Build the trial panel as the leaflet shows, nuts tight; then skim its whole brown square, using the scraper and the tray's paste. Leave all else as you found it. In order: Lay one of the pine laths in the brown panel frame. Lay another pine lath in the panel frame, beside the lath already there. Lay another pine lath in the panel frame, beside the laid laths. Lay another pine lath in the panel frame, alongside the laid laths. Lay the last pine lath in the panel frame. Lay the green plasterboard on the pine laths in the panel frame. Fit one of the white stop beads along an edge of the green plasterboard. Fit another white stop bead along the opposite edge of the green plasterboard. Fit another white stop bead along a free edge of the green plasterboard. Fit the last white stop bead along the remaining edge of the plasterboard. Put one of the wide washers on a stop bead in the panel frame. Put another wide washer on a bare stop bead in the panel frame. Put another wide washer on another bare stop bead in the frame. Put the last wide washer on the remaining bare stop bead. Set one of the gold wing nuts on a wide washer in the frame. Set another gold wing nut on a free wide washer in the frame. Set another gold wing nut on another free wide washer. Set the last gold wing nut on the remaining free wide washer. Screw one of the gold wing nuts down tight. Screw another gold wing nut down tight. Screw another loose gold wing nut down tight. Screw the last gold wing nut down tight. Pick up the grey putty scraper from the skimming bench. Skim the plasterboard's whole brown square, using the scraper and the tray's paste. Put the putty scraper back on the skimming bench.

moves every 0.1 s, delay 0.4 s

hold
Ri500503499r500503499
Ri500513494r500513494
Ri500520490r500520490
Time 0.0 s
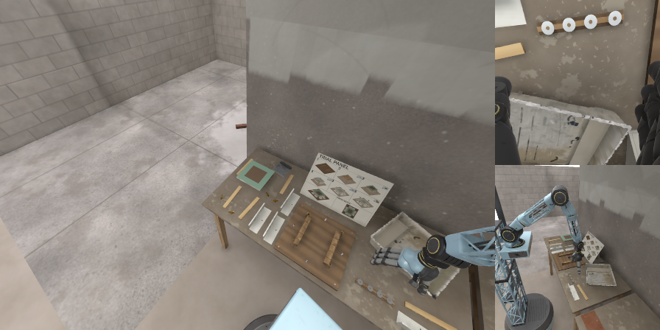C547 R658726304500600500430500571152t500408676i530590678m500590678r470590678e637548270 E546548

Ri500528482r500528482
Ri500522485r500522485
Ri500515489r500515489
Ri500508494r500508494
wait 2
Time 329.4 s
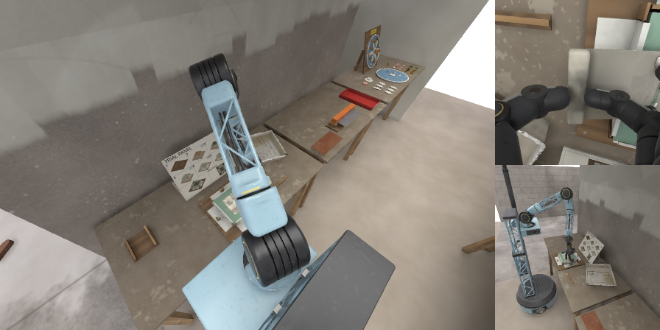C550 R509741420515597520430525433014t500480658i530596675m500517661r470595676e470563391 E457550

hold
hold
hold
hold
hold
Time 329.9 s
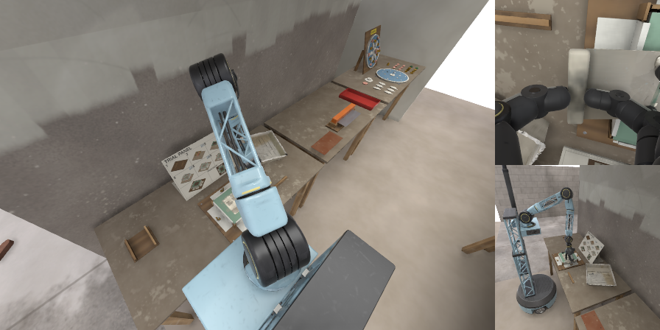C550 R509741420515597520430525433014t500480658i530596675m500517661r470595676e470563391 E457550

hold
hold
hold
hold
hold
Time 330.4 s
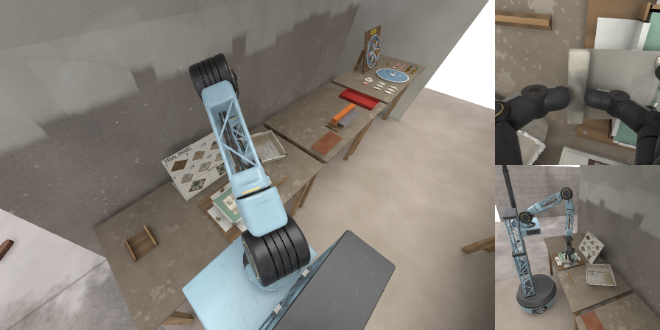C550 R509741420515597520430525433014t500480658i530596675m500517661r470595676e470563391 E457550

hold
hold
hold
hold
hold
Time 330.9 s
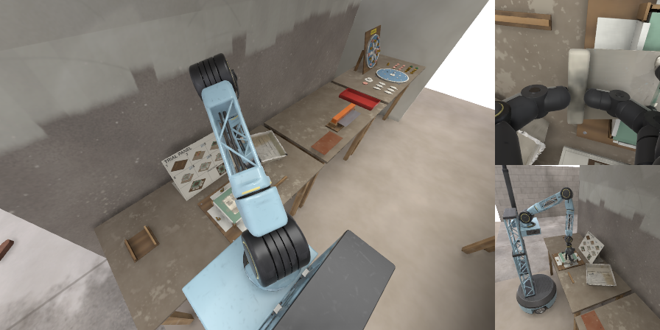C550 R509741420515597520430525433014t500480658i530596675m500517661r470595676e470563391 E457550

R500496501
R500489501
R500484500
R498482497
R489482491500500500500
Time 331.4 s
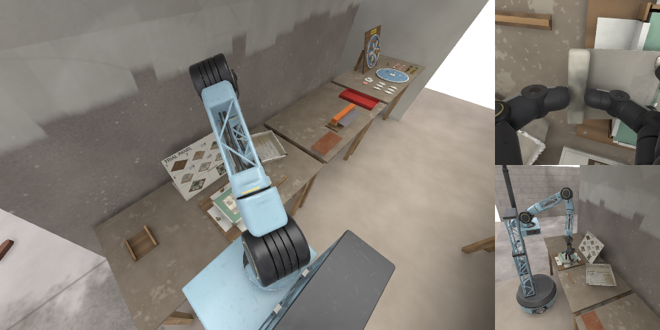C550 R509741420515597520430525433014t500480658i530596675m500517661r470595676e470563391 E457550

R477484482497499502500
R463487472494497506500
R457491466491495509500
R458496466491495509500
R463501472492496507500
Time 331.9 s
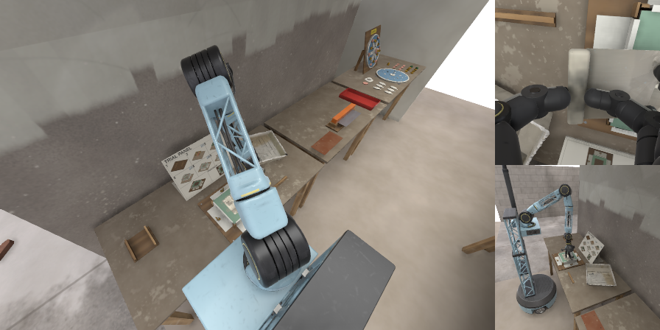C550 R506733417515597521431526433014t500480658i530595676m500518661r470595676e467556386 E457550

R476505483
R491506494498500502500
hold
hold
R500500500
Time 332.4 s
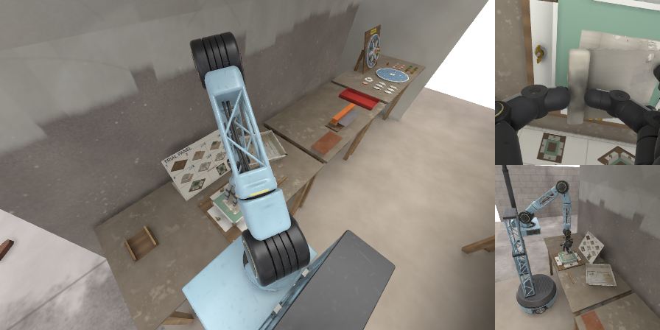C550 R486730401503600509434509426014t500480658i530595676m500518661r470595676e476547383 E457550

hold
hold
hold
hold
hold
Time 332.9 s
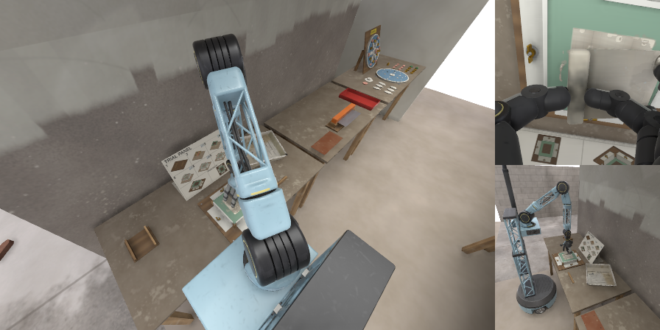C550 R485732401502600509433508426014t500480658i530595676m500518661r470595676e477548384 E457550

hold
hold
hold
R492481499500499501500
R482464498499497501500
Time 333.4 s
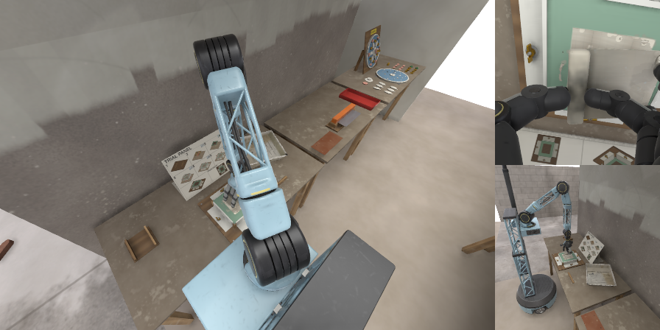C550 R485732401502600508433508426014t500480658i530595676m500518661r470595676e477548384 E457550

R465461495499494501500
R449472492499491501500
R438483492499489501500
R436490492498487501500
R436496492498485501500e478502492
